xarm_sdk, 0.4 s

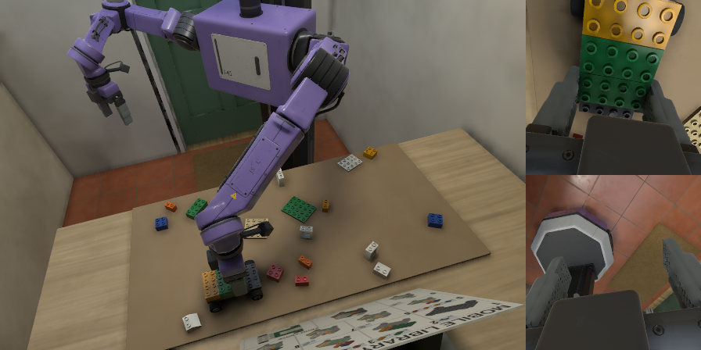R 400 -329 179, 0 0 -100, 0 -100 0, 94. L 616 295 60, 0 0 -100, -68 -74 0, 62. Base. Camera 844 597 754, -55 -44 -71, -54 83 -10
right.set_servo_cartesian([400.3, -329.5, 179.2, -180.0, 0.0, 0.1])
right.set_gripper_position(850)
left.set_servo_cartesian([615.6, 294.9, 59.9, -179.9, 0.2, -42.5])
left.set_gripper_position(565)
base.move(0.0, 0.0, 0.0)

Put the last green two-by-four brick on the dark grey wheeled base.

right.set_servo_cartesian([400.0, -329.9, 179.3, -180.0, -0.1, 0.1])
left.set_servo_cartesian([615.6, 294.8, 60.8, -179.9, 0.2, -42.5])
left.set_gripper_position(701)
base.move(-0.1, 0.0, 0.0)
